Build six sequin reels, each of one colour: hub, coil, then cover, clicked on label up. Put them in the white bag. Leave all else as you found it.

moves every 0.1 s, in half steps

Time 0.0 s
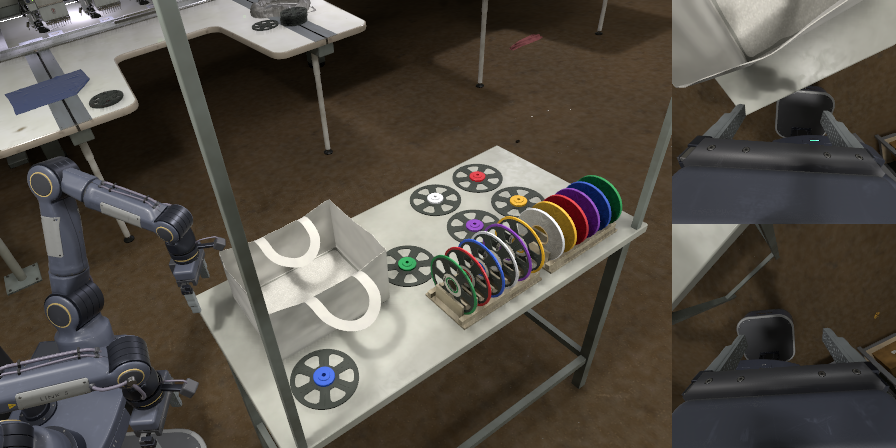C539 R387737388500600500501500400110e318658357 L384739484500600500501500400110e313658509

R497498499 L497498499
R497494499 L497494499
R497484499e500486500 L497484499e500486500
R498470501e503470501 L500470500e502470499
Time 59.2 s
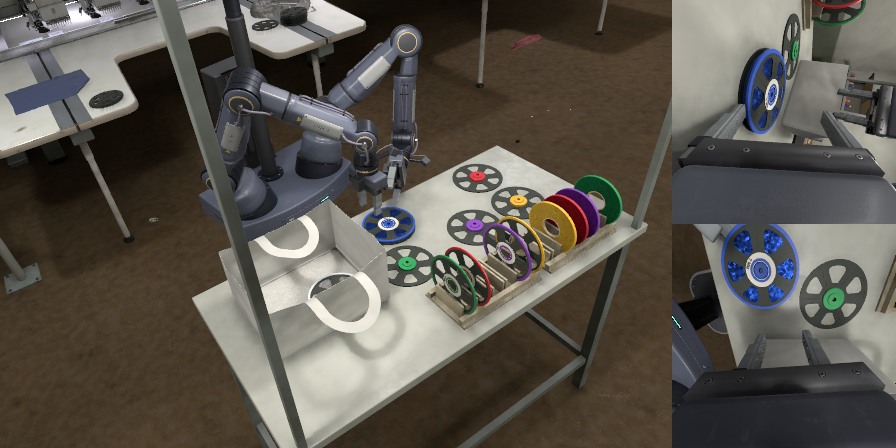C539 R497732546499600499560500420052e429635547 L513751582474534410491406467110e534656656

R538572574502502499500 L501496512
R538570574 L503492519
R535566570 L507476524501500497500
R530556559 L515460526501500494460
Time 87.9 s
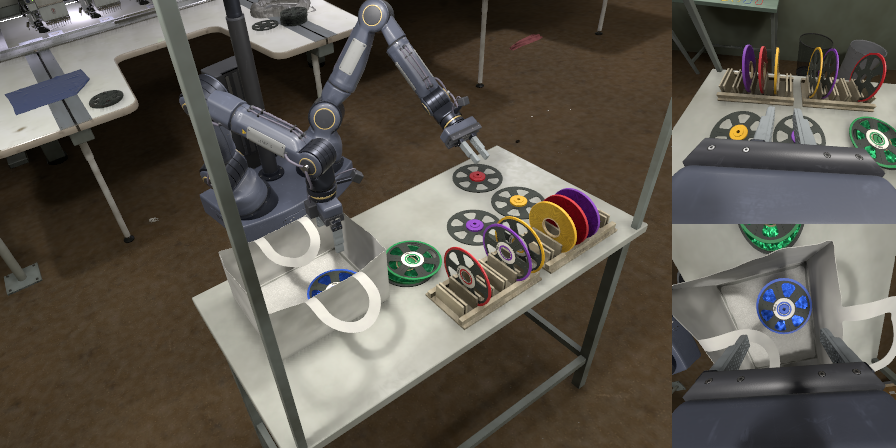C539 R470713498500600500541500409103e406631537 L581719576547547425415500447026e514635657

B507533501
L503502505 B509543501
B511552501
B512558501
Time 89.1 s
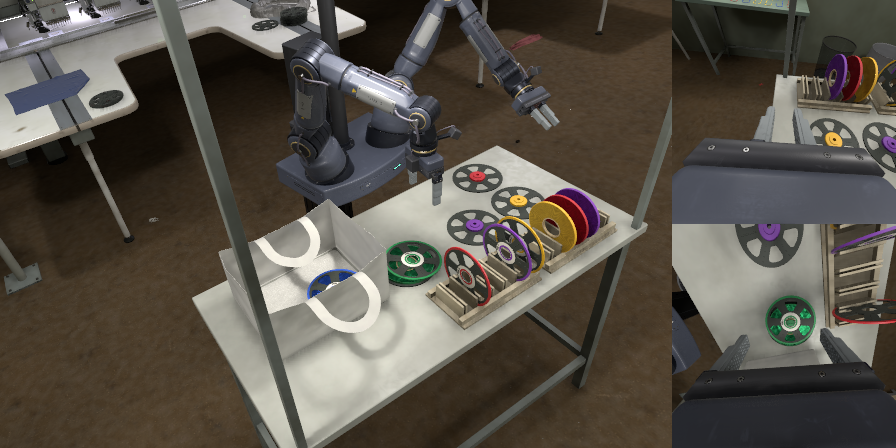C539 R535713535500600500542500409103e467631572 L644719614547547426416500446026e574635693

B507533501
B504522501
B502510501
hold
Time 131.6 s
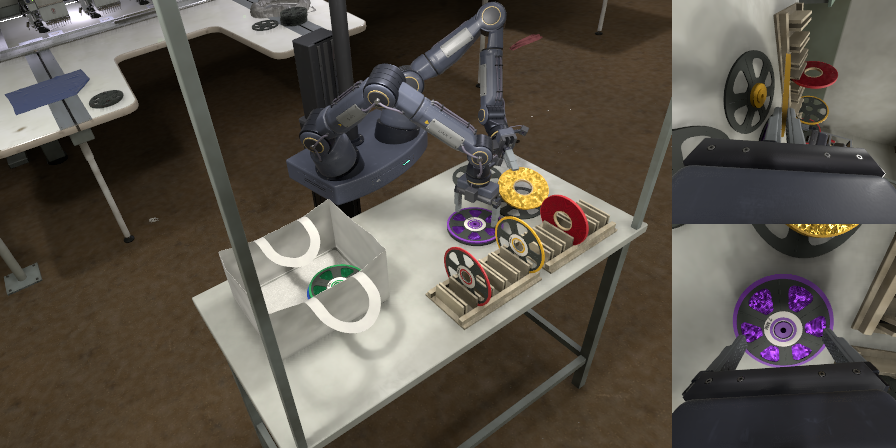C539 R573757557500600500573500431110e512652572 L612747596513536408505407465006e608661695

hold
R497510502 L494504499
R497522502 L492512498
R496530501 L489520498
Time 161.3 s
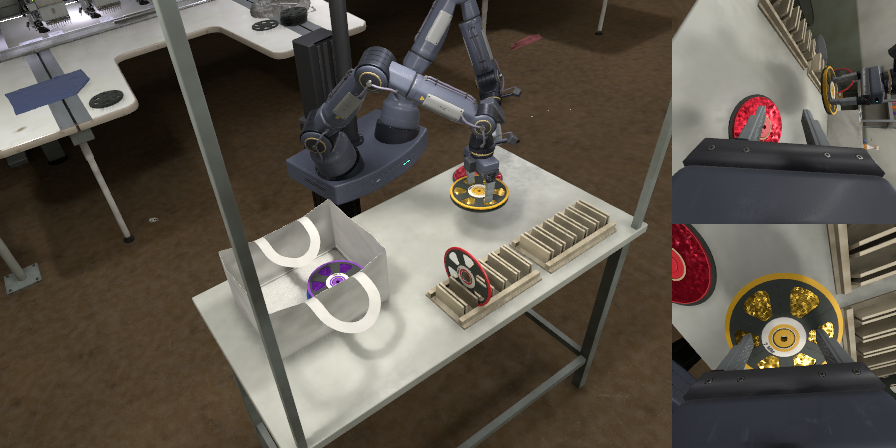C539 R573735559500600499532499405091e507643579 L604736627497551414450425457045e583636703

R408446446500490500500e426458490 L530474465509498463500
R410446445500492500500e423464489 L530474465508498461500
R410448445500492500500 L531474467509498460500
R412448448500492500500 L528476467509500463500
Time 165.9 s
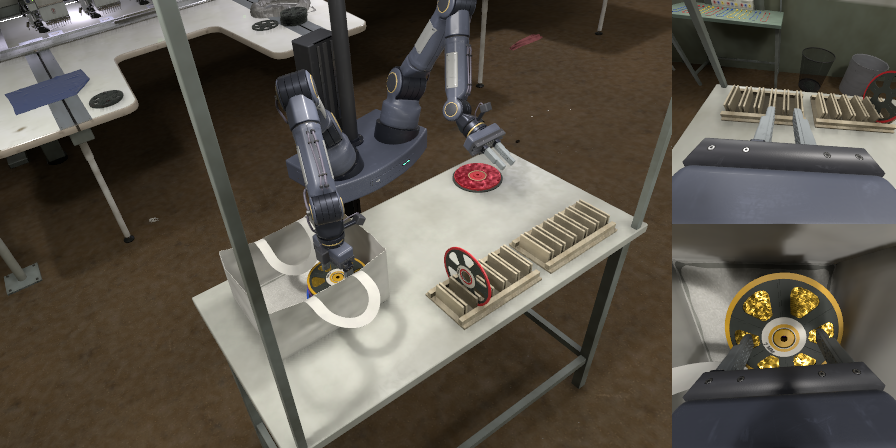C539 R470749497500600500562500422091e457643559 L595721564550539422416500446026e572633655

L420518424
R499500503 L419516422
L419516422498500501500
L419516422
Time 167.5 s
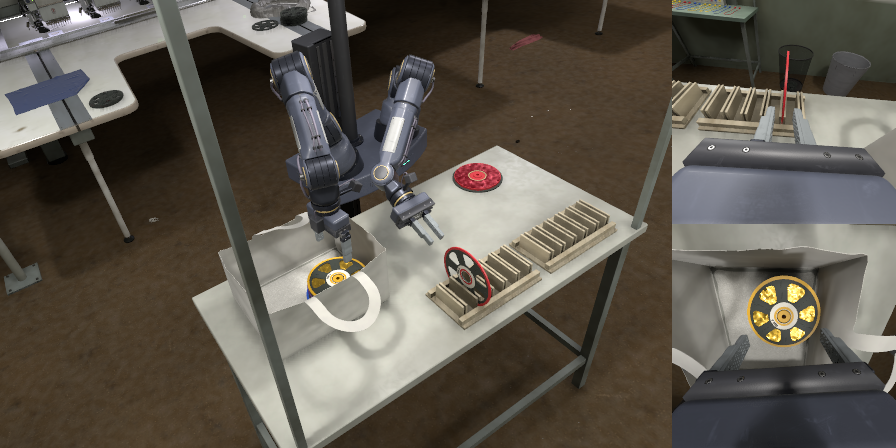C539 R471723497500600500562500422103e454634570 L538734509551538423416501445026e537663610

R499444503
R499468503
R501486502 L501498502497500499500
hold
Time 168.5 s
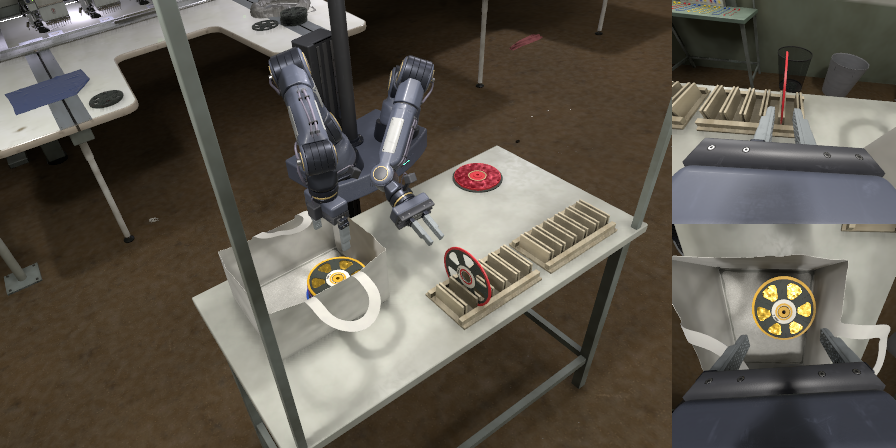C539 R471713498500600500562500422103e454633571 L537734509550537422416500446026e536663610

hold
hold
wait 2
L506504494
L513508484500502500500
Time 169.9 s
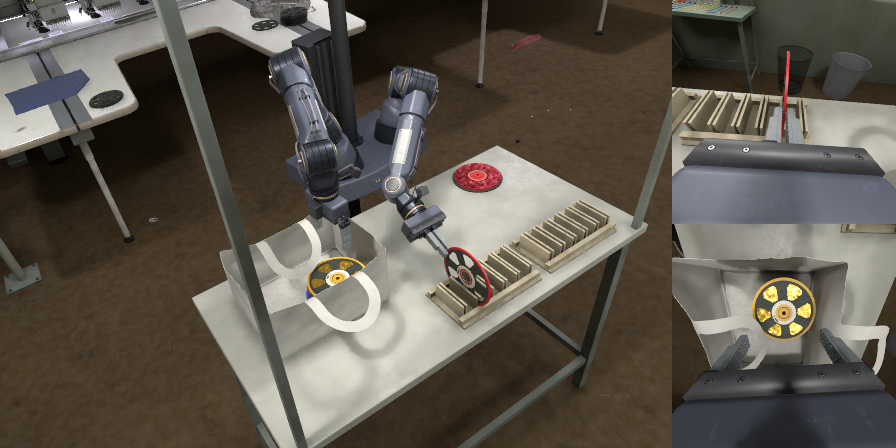C539 R471713498500600500562500422103e454633572 L544738500550537422416500446003e538671606

hold
L501496502
L501490504
L499482506
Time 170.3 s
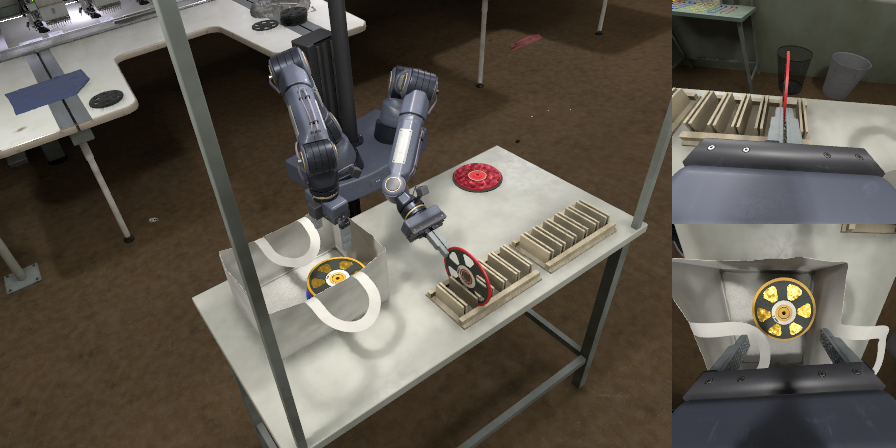C539 R471713498500600500562500422103e454633572 L544738500550538422416500446002e539671606

L491466516
L485450527
L472440548
L460440566499500503500
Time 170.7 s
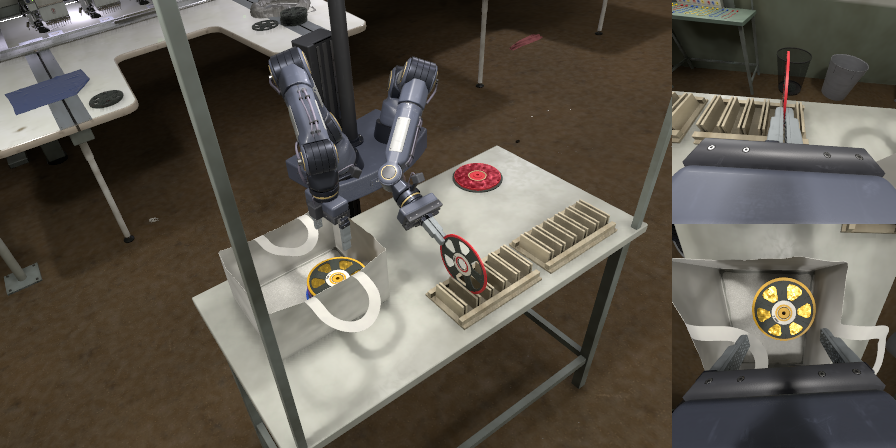C539 R471713498500600500562500422103e454633572 L541729505550537422415500447002e539663610

L448452581498502511500
L442470590497502517500
L443488594497502524500
L446498599496502529500
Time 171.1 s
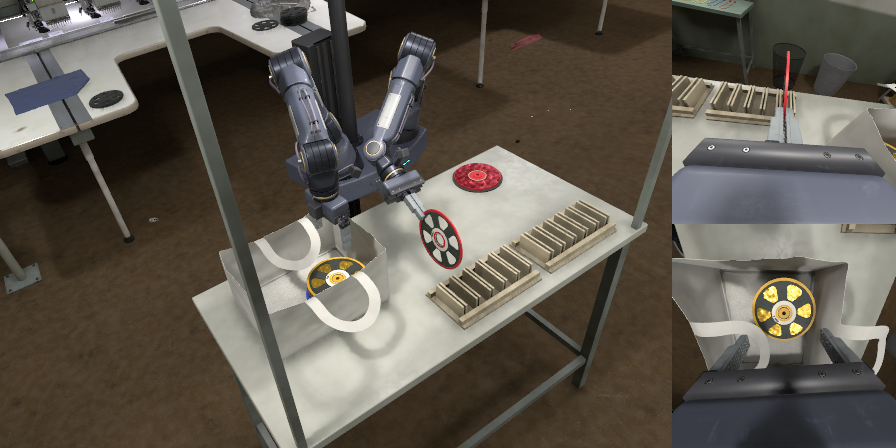C539 R471713498500600500562500422103e454633572 L529722522544541420415490448002e539649620

L471506599494502531500
L498512598494502531500
L529518596495502532500
L551520596495502532500
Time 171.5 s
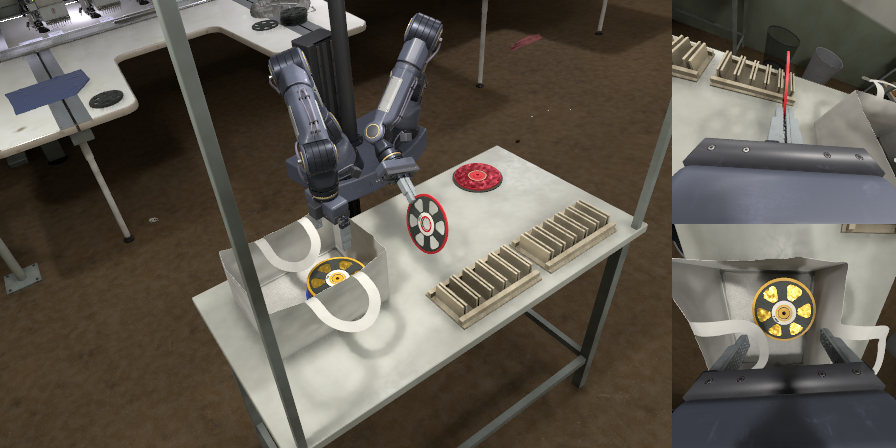C539 R471713498500600500562500422103e454633572 L528724542533547418419470450002e547640630

L562522596495502532500e586480553
L563522593495502532500e590488555
L564522592495502532500e591494559
L565522596494502531500e591500567
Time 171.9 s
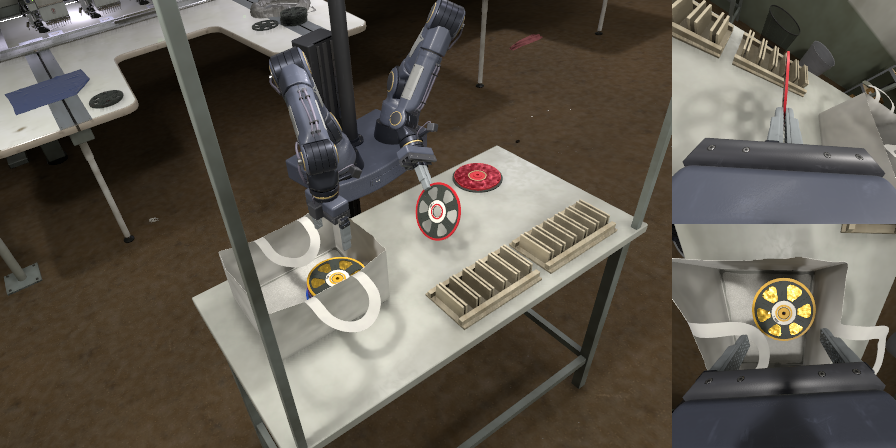C539 R471713498500600500562500422103e454633571 L541729561520550416427450453002e565637641

L565522596494502531500e594506574
L561522594496502529500e591512581
L563520593495502532500e591518595
L563520593495504532500e583524608
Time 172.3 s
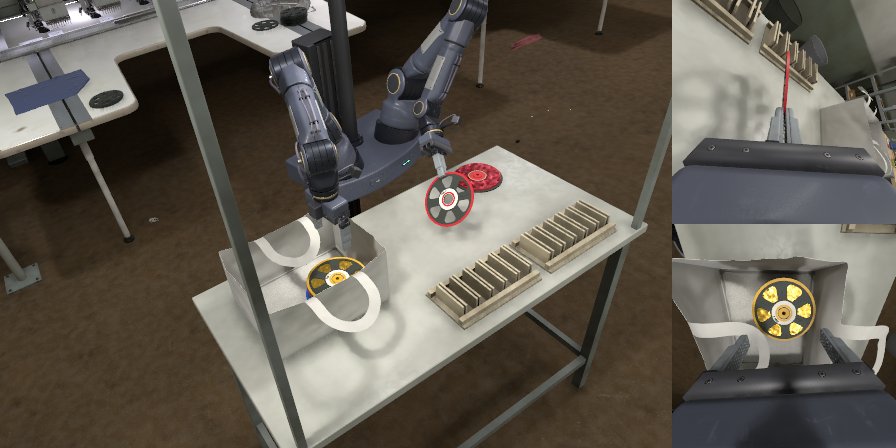C539 R471713498500600500562500422103e454633571 L554733580508550414440433456002e584639659

L559518588493504529500e561518608
L557516587495502528500e540512606
L552516581496502527500e528514606
L551514576495502525500e525522611
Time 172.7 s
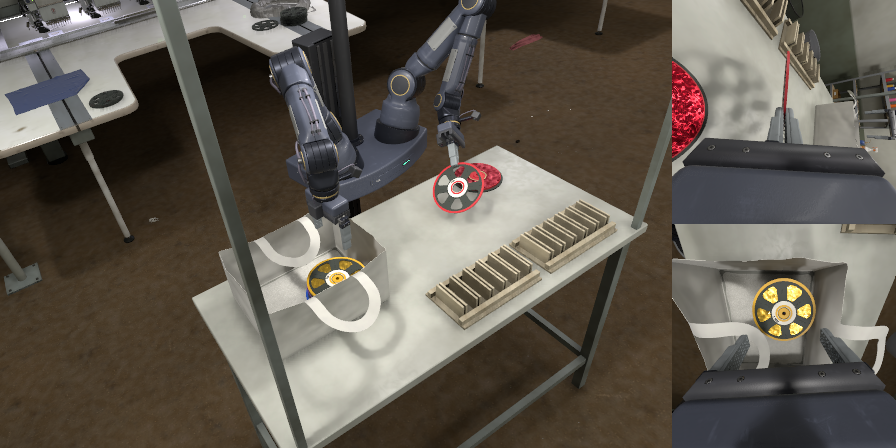C539 R471713498500600500562500422103e454633571 L566737598496548412454421459002e594642681

L554516580494502526500e518528616
L551514576495502525500
L550514575495504525500
R498498501 L554516580495504525500
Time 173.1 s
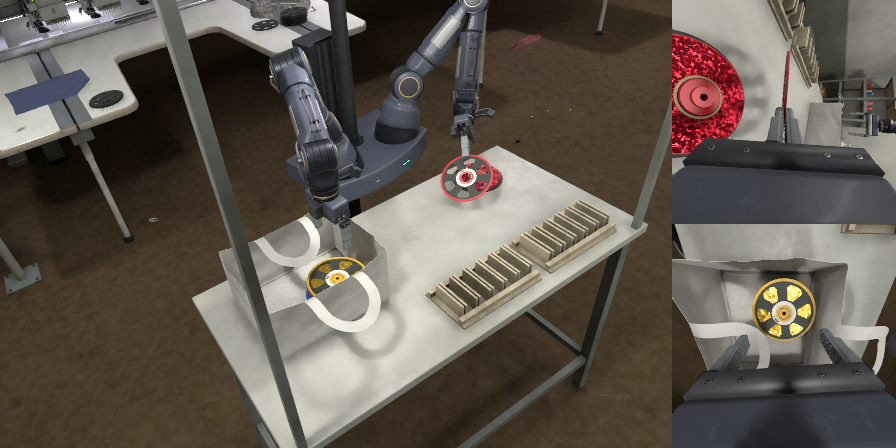C539 R471713498500600500562500422103e454633571 L577740613486543411469413463002e595647702

L558518589495504528500
L554518587495504528500
L549516580496504527500
L534510557497502521500
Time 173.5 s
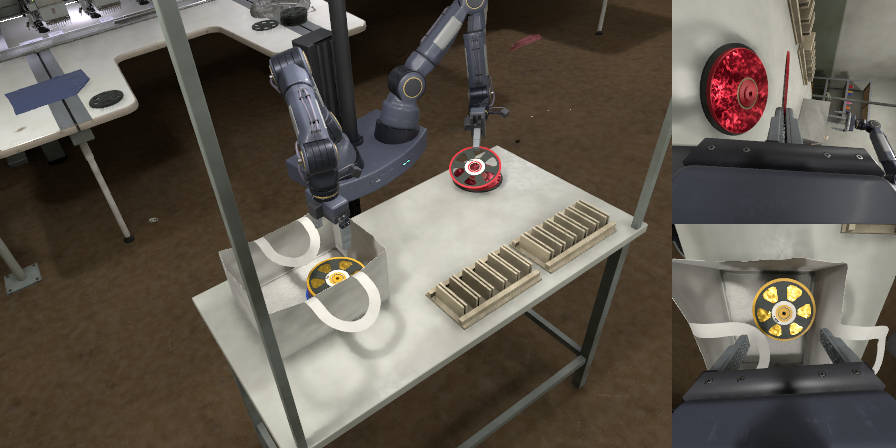C539 R471713498500600500562500422103e454633571 L589744631477536410485407466002e595649710

L522506536499502513500
L507502514
L502500503498500501500
hold
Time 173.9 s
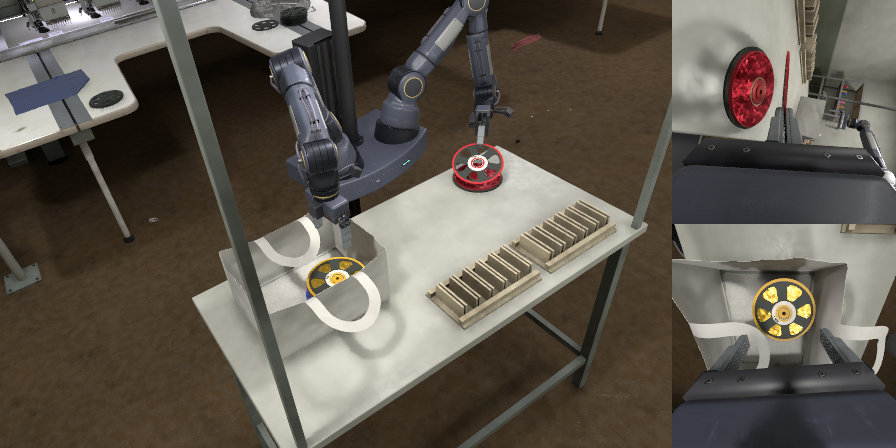C539 R471713498500600500562500422103e454633571 L592745635474535410490406467002e596651711

L498498501
hold
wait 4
L497500499
hold
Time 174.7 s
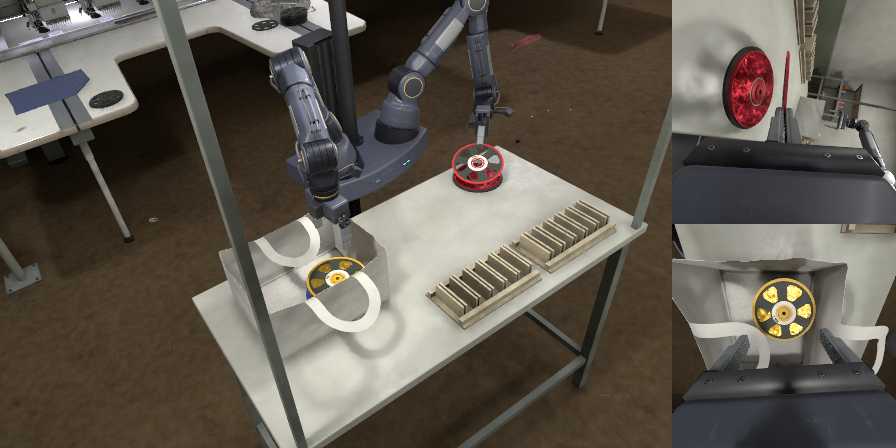C539 R471713498500600500562500422103e454633571 L592745635474534410491406467002e596651711

hold
L498498501
hold
R498498501498500501460
R503498508498500501460 L498504501
R511498517500500500460 L501512502
R528498534 L502520503
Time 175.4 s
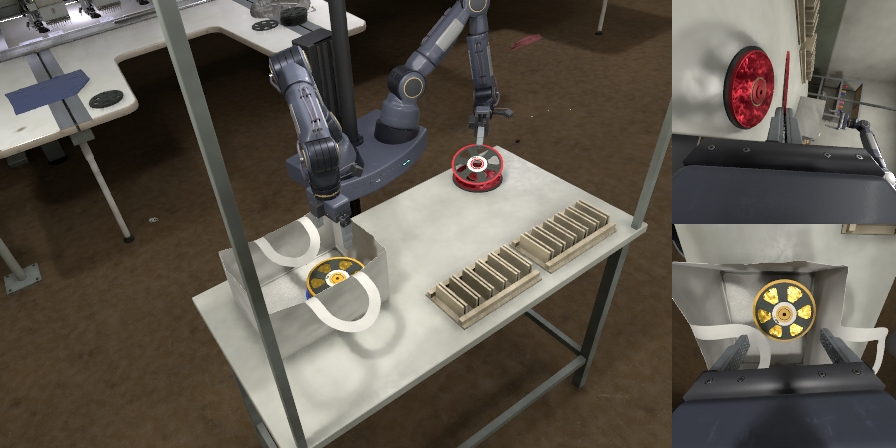C539 R472713499500600500562500422100e453633573 L592746635474534410491406467002e597652711

R547500552500500500460 L502526503
R564500570500500500466 L499522503
R573502579 L499514503500500500540
R574506581500502500500 L499508503500500500540
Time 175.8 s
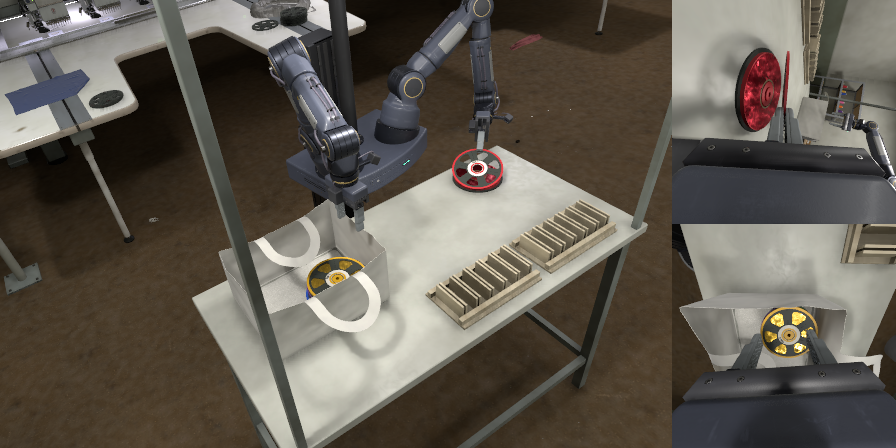C539 R485713512500600500562500421063e453629579 L592751635474534410491406467002e600656712

R572514582 L498504501500500500540
R575522582 L498502501500500500540
R573526579 L498500501500500500540
R575530582 L498498501500500500540
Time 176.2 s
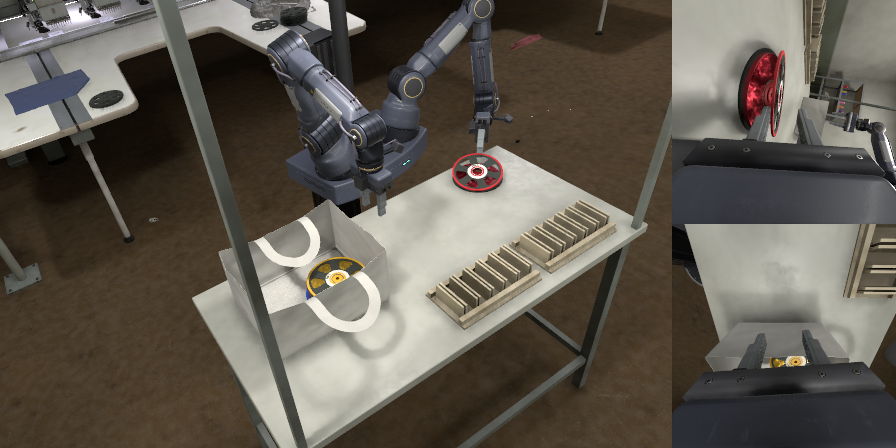C539 R500717528499600499561500421052e453627583 L592752635474534410491406467045e601657712

R572530582 L498498501500500500540
R572530582 L498498501500500500540
R571528580502502499500 L498500501500500500536
R574530581
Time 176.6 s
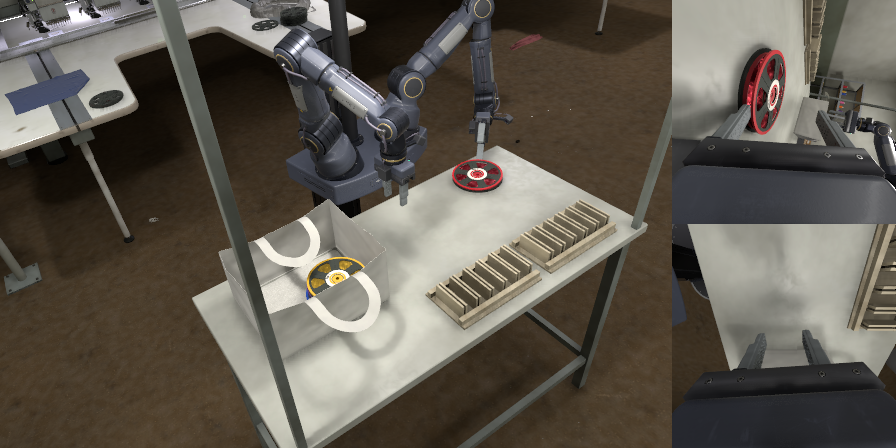C539 R516724545499600500561500421052e458627582 L593751636474534410491406467103e601657712

R573528579
R573528579
R571528580 L497498499
R572530582
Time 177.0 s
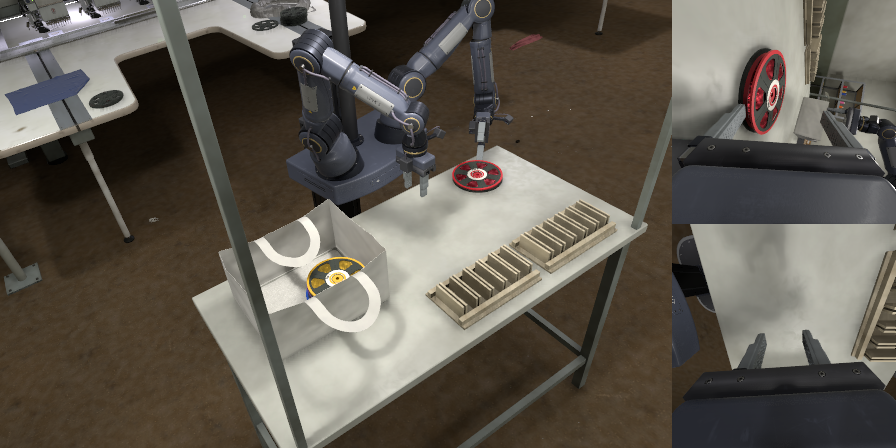C539 R530729559499600500560500420052e469628581 L593752636474534410491406467110e601657712

R572530582e573508508
R571528577501502497500 L499498503
R573528579 L501498504
R572530582 L501496512
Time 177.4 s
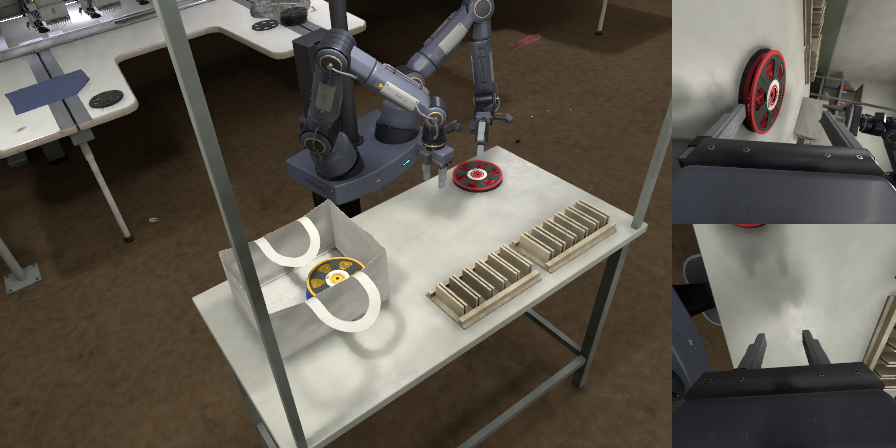C539 R547736578500600500560500420052e485630583 L593751636474534410491406467110e601657712

R570528578500500500500 L502494518
R570528578 L506480523501500497500
R571528577 L511462527501500494500
R573530579 L520452525502500489500
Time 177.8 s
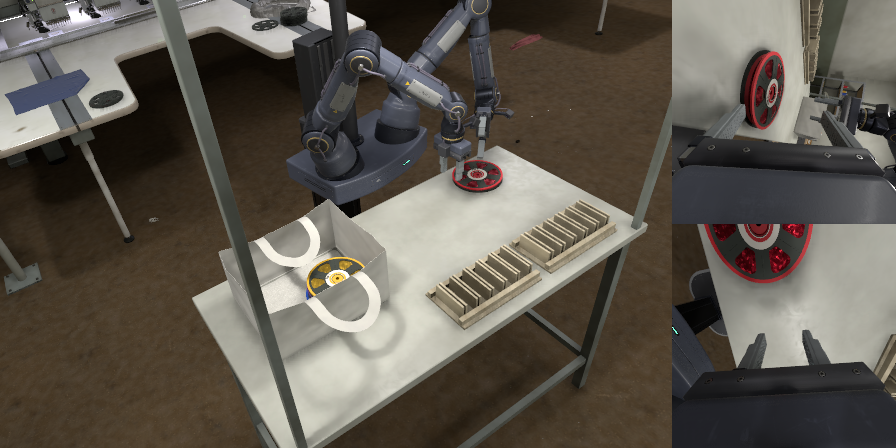C539 R563743594499600499560500420052e502635588 L595748640475535410489406467110e596652712

R570530578 L530454519504500481500
R571530580502502499500 L544462511505500472500
R570528578 L551472504508498466500
R565526572 L557476502509498463500
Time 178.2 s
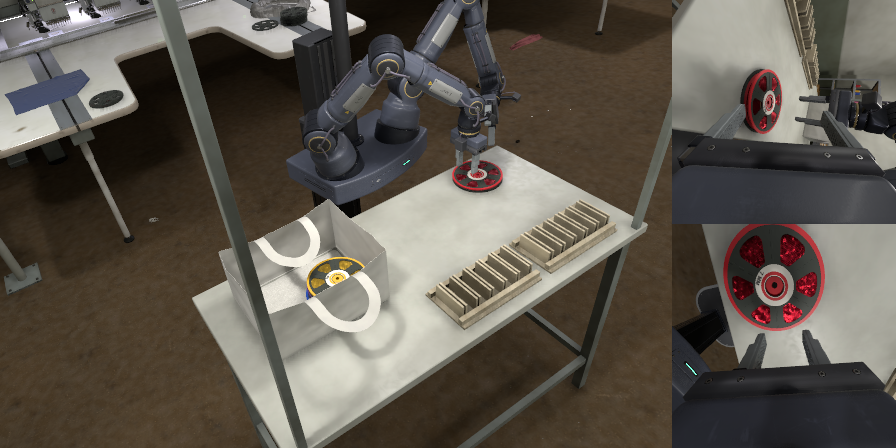C539 R578749610499600500559500419052e517643596 L603740643482542411473411463110e588643710

R559522566 L557476502508498461500
R544516547 L557476502509498460500
R525510529 L557478502509498460500
R508504512 L559476501509498460500
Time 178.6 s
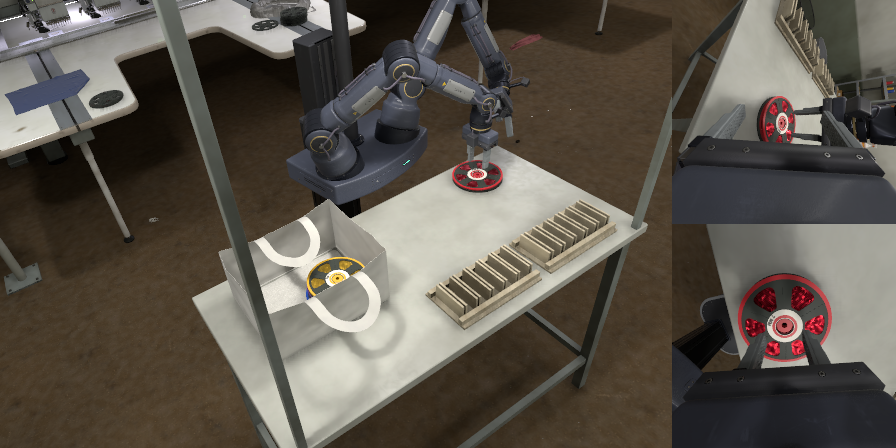C539 R588753620499600500559500419052e526650603 L614736643495550414453423458110e581637708

R502498503 L560476503508498461500
L558474504508498461500
L558476504509498460500
L557476502509498460500
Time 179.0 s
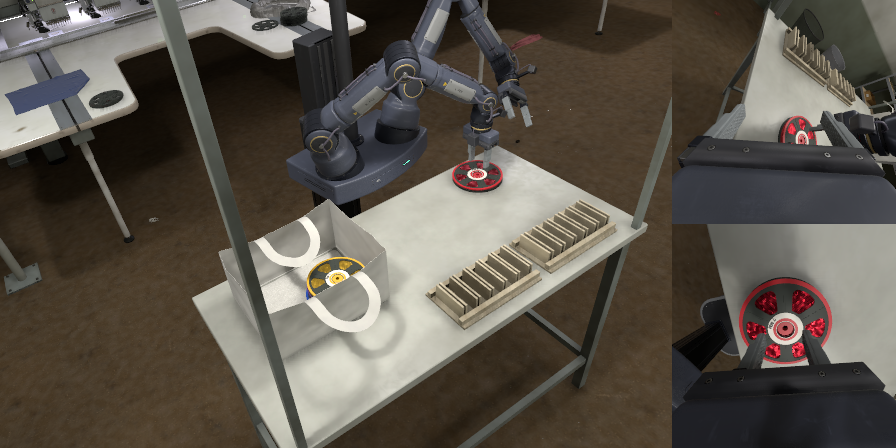C539 R589753621500600500559500419052e526651603 L627731644510554417434441453110e578635707

L557474502509498460500e493496504
L560472503509498460500e494498506
L559472506510498462500
L558474504509498463500
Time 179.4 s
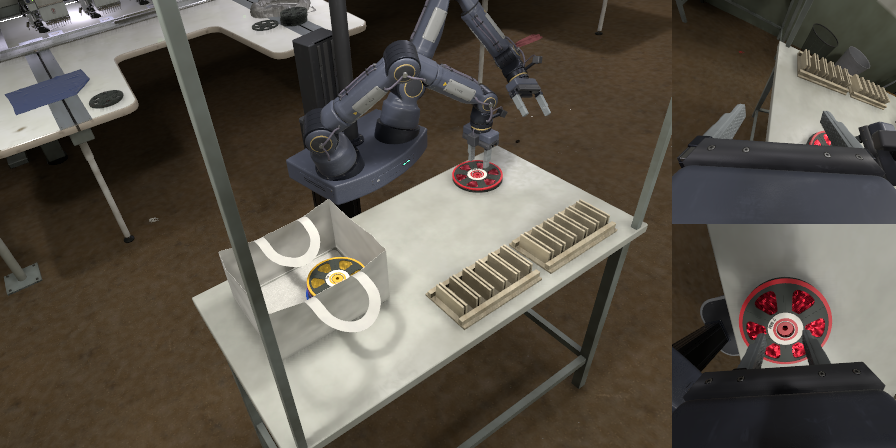C539 R589753621500600500559500419052e526651603 L642726645529554421420469449110e576634708

L557472502508498461500
L553474503507498464500
L547476502506498467500
L533482502505498475500
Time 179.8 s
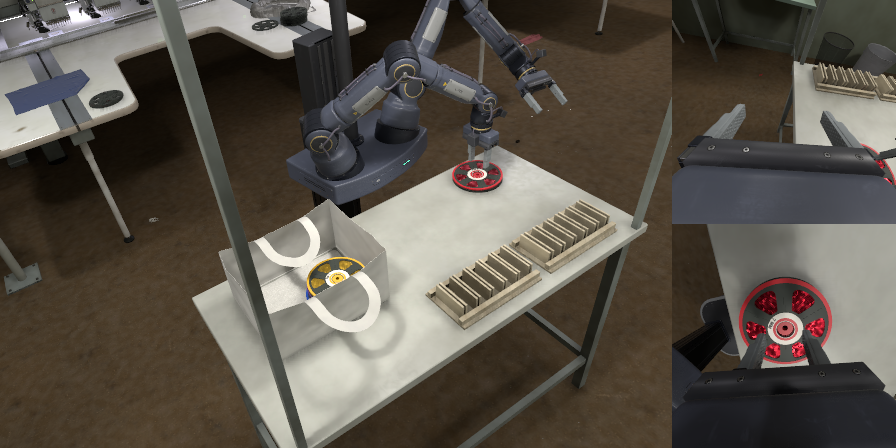C539 R589753621500600500559500419052e526650603 L653721645543549424415493448110e577635708

L521488503504498485500
L508492502503500493500
L500496500501500497500
hold
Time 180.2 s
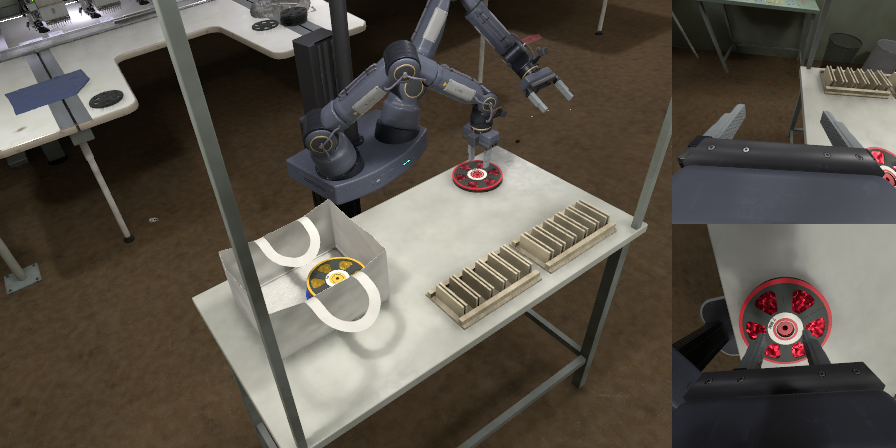C539 R589753621500600500559500419052e526650603 L656719645547547425415500447110e578635708

hold
L497498499
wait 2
R494500499
R493500497
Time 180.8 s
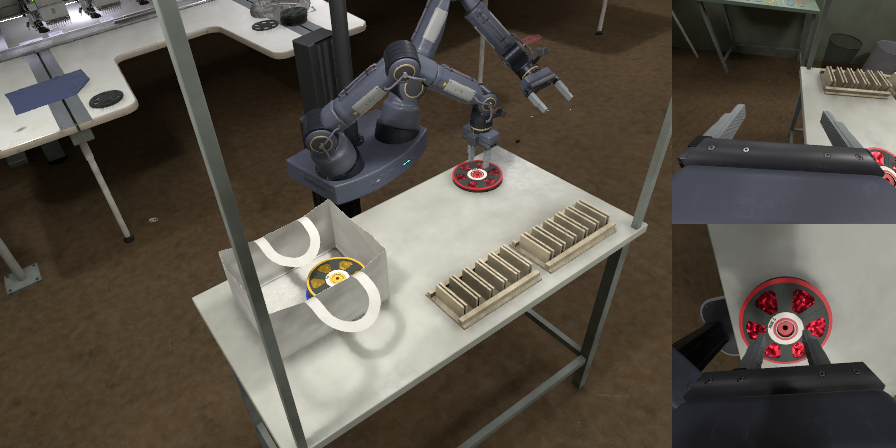C539 R588753621500600500559500419052e526650603 L656719645547547425415500447110e578635708

R496498498 L496496498
hold
hold
R496512498500502500500
